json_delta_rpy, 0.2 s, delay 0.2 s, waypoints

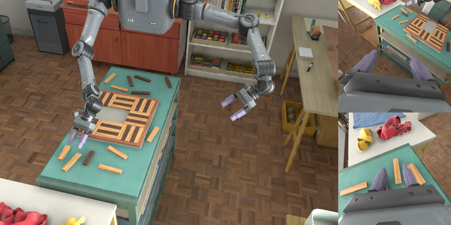R 773 -143 103, 78 -20 -59, -25 -97 0, 44. L 499 548 243, 41 -71 -57, -87 -50 0, 94. Base. Camera 1668 485 1234, -73 -14 -67, -22 97 4

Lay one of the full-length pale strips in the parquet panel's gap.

{"right": {"position": {"x": -0.2, "y": 0.1, "z": -25.9}, "rotation": {"roll": -0.1, "pitch": -0.1, "yaw": 0.5}}, "left": {"position": {"x": 0.0, "y": -0.2, "z": -26.6}}}
